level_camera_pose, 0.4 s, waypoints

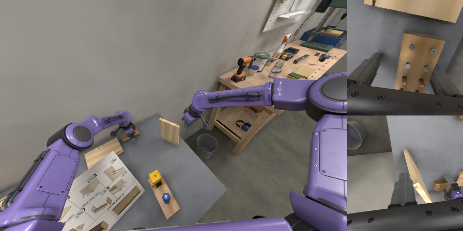R 71 532 408, -22 97 12, -72 -8 -68, 0. L -299 744 473, 0 100 0, -59 0 81, 94. Base. Camera 765, 0 74 67, 100 0 0
R518633352478597512428492432000 L425686368500600500441500581094 B500500500

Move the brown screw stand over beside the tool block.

L425686368500600500441500581058
